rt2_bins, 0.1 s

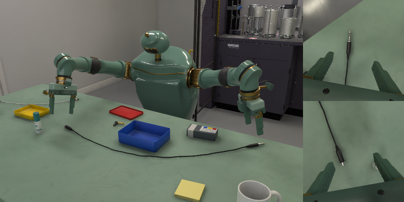R 804 -181 915, 31 3 -95, 90 -34 28, 80. L 618 597 917, -13 17 -98, 81 59 0, 80. Camera 1623 710 1387, -82 -44 -36, -46 88 -3

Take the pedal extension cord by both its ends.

0 128 128 128 128 128 128 70 128 128 128 128 128 128 70
